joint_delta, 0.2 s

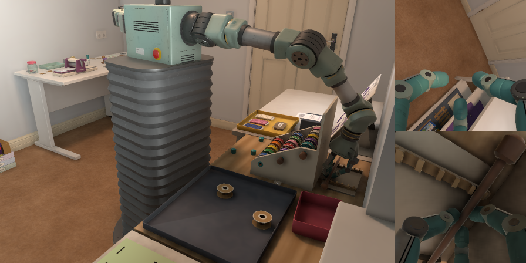R joints 56 87 -116 60 154 -59 -135, 185 -688 28, -3 21 -98, -14 97 21, 15, tips 0 -9 148, 15 11 147, -15 11 147. L joints 92 68 -86 127 80 -98 -75, 538 367 358, 68 19 -71, 68 18 71, 33, tips 0 25 146, 21 -12 147, -22 -12 147. Torso joints 411. Base. Camera -856 -983 594, 68 62 -39, 67 -74 1

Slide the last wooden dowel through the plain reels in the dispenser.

R500500500500500500500485t500516491i495488496m504489495 Lt500500500i500500500m501500500 B500500500
